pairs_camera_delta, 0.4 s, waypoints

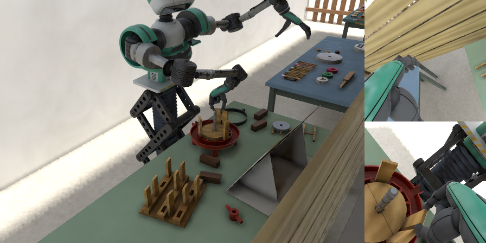R 178 -62 1594, 7 86 50, -94 -10 31, 14, tips 15 26 124, 15 66 125, 6 45 62, -10 43 56, -22 42 51. L 574 -435 1655, 3 85 52, -95 -14 28, 96, tips 15 32 111, 21 -125 111, 4 -125 113, -12 -126 108, -30 -122 88. Base. Camera 1695, -3 -86 -52

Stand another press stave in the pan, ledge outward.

R: position x=-1 y=+0 z=+1 grip=-1 thumb thumb_x=+0 thumb_y=-1 thumb_z=+0 index index_x=+0 index_y=+0 index_z=+0 middle middle_x=+0 middle_y=+0 middle_z=+0 ring ring_x=+0 ring_y=+0 ring_z=+0 little little_x=+1 little_y=-1 little_z=+0 | L: position x=+0 y=+0 z=+0 thumb thumb_x=+0 thumb_y=+0 thumb_z=+0 index index_x=+0 index_y=+0 index_z=+0 middle middle_x=+0 middle_y=+0 middle_z=-1 ring ring_x=+0 ring_y=-1 ring_z=+0 little little_x=+0 little_y=+0 little_z=+0 | base forward=+0 left=+0 turn_left=+0.0
